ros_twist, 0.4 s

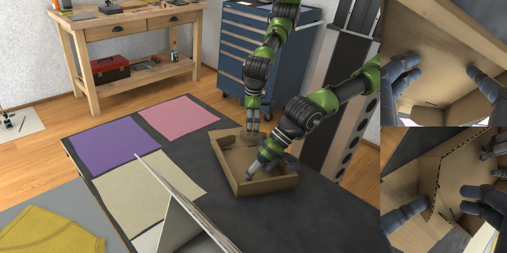R 380 -4 42, 35 47 -81, 49 64 59, 40, tips 0 -29 130, 12 28 131, -12 28 131. L 468 135 22, 1 -25 -97, 99 15 -3, 64, tips 0 41 145, 12 -40 146, -12 -40 146. Base. Camera 962 540 617, -43 -70 -58, -86 51 1

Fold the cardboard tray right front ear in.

right_twist: {linear: {x: 0.025, y: 0.052, z: -0.001}, angular: {x: 0.00, y: 0.00, z: 0.58}}
right_gripper: {position: 0.040}
right_thumb: {thumb_x: 0.000, thumb_y: 0.000, thumb_z: 0.000}
right_index: {index_x: 0.000, index_y: 0.000, index_z: 0.000}
right_middle: {middle_x: 0.000, middle_y: 0.000, middle_z: 0.000}
left_twist: {linear: {x: 0.000, y: 0.000, z: 0.000}, angular: {x: 0.00, y: 0.00, z: 0.00}}
left_gripper: {position: 0.067}
left_thumb: {thumb_x: 0.000, thumb_y: 0.000, thumb_z: 0.000}
left_index: {index_x: 0.000, index_y: -0.004, index_z: 0.001}
left_middle: {middle_x: 0.000, middle_y: 0.000, middle_z: 0.000}
cmd_vel: {linear: {x: 0.000, y: 0.000}, angular: {z: 0.000}}
